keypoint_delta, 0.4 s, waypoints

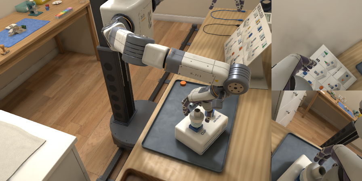R 158 645 591, 0 100 0, -82 0 57, 62, tips 15 8 124, 24 85 126, 7 85 125, -10 41 66, -21 39 60. L 346 425 1005, 0 100 0, -91 0 42, 96, tips 15 12 123, 21 -106 124, 4 -106 125, -13 -107 122, -28 -104 102. Camera 796, -7 65 76, 99 10 0

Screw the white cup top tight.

R500501499487500511513500491t500510500i500490500m500490500r500500500l500500500 L500500499
